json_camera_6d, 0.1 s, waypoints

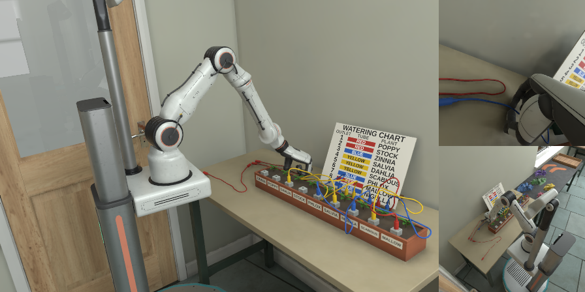R 377 161 1745, 10 94 32, 99 -13 8, 0, tips 25 53 154, 27 79 156, 9 62 97, -14 59 88, -31 57 78. Base. Camera 1558, -10 -94 -33
{"arm": {"position": [0.377, 0.161, 1.745], "rotation": [-0.117, -0.309, 0.944, 0.988, -0.130, 0.080], "gripper": 0.000, "thumb": [0.025, 0.053, 0.154], "index": [0.027, 0.079, 0.156], "middle": [0.009, 0.062, 0.097], "ring": [-0.014, 0.059, 0.088], "little": [-0.031, 0.057, 0.078]}, "base": [0.000, 0.000, 0.000]}

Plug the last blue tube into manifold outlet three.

{"arm": {"position": [0.377, 0.161, 1.745], "rotation": [-0.103, -0.307, 0.946, 0.990, -0.125, 0.067], "gripper": 0.007, "thumb": [0.025, 0.047, 0.155], "index": [0.025, 0.087, 0.157], "middle": [0.008, 0.062, 0.105], "ring": [-0.014, 0.057, 0.092], "little": [-0.031, 0.057, 0.081]}, "base": [0.000, 0.000, 0.000]}
